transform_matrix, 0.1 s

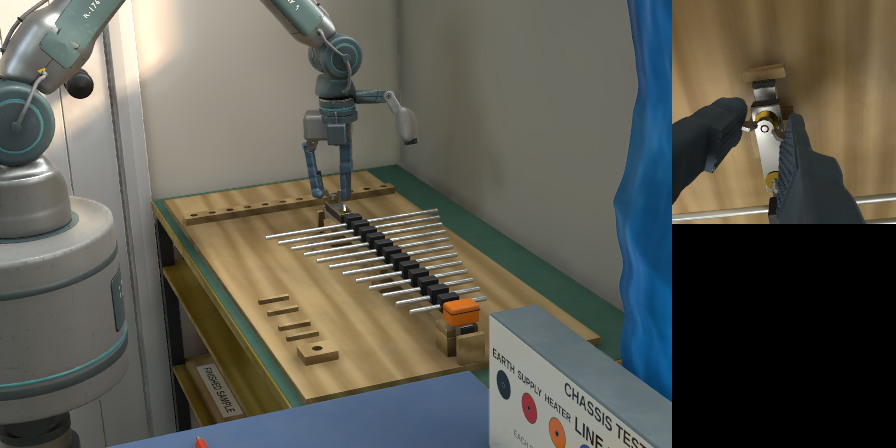R 574 116 96, 0 0 -100, 96 -29 0, 30. Base. Camera 177 -1748 707, 19 92 -33, 97 -22 -5
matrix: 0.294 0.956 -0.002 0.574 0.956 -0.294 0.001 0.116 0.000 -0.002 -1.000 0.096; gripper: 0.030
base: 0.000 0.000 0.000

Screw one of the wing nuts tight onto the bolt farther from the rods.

matrix: 0.720 0.693 0.007 0.570 0.694 -0.720 -0.007 0.111 0.001 0.010 -1.000 0.097; gripper: 0.021
